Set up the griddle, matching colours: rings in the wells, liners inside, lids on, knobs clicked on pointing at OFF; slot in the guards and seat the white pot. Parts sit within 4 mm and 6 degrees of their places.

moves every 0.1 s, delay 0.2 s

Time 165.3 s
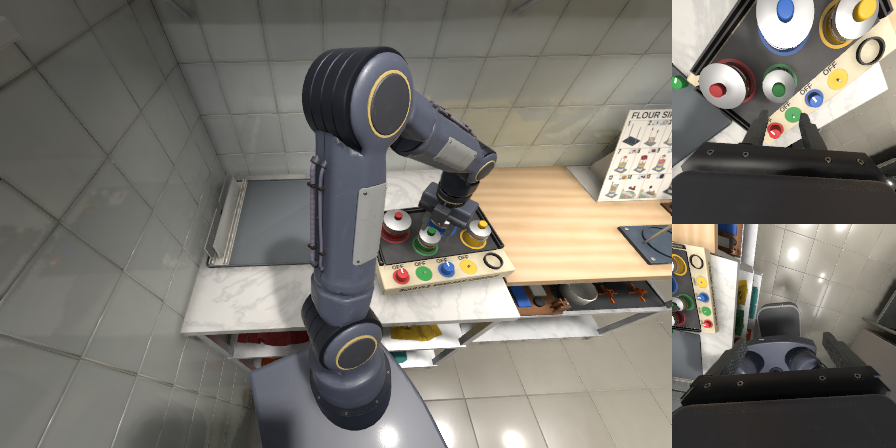C552 R598568250500600500538500407110e563535185 L558641352501600500578500437044e502538318 E568552

L456501535500504500500
L455501535501505500500
L456505534501505500500
L455509534500505500500
L459516532500505501500
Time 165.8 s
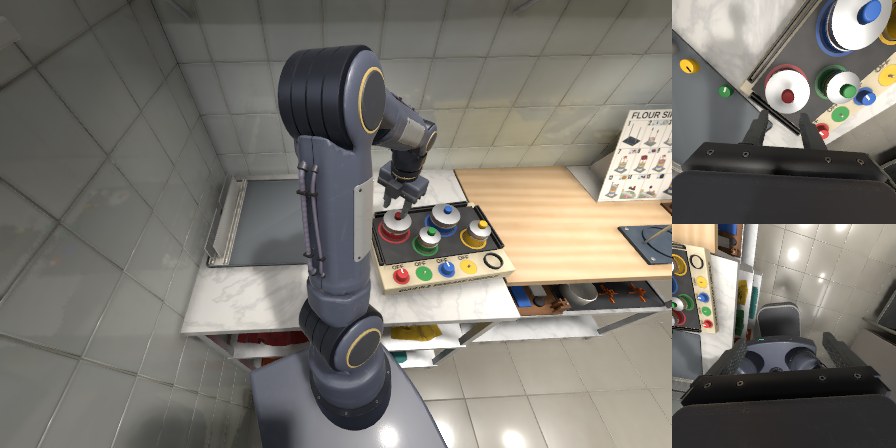C552 R598568250500600500538500407110e563535185 L536641371501600500572499431044e497538318 E568552

L461522531501505501500
L464531528501505500500
L470538523500504500500
L479542516500504500500
L487543510501503500500
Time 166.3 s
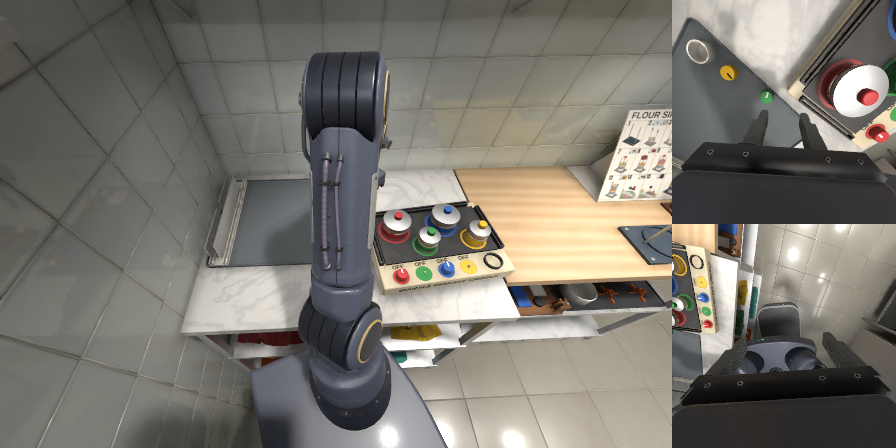C552 R598568250500600500538500407110e563535185 L515651387500600500566500425044e502543328 E568552

L494533503501502500500
L497521500
L499509499
hold
hold
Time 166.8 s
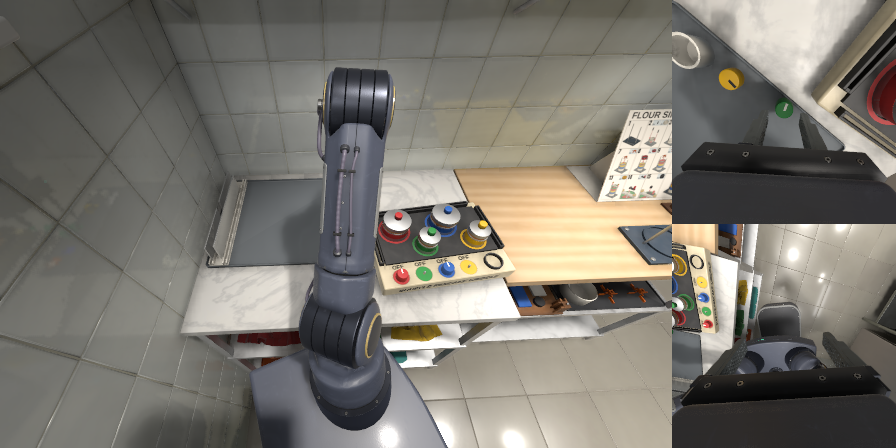C552 R598568250500600500538500407110e563535184 L508669392500600499562499422044e506552340 E568552

hold
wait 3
L500499498
hold
hold
hold
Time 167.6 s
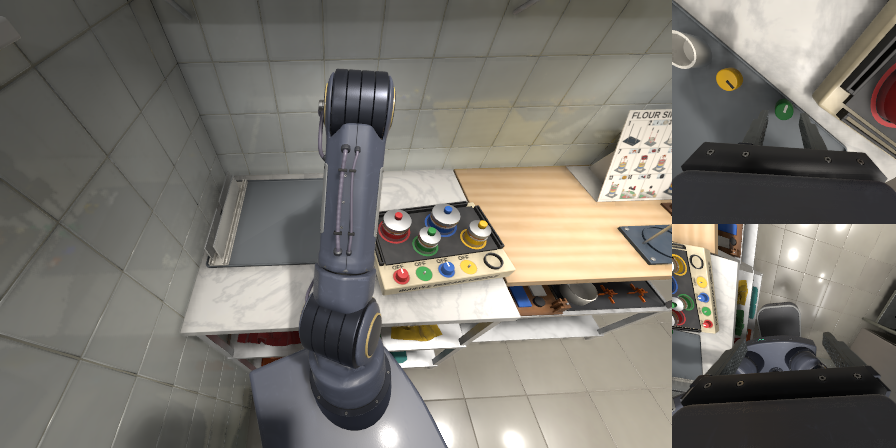C552 R598568250500600500538500407110e563535185 L508670392500600500563500422044e506552341 E568552

L500506499
L500513500
L500517500
L499515499
L499509498
L499503498
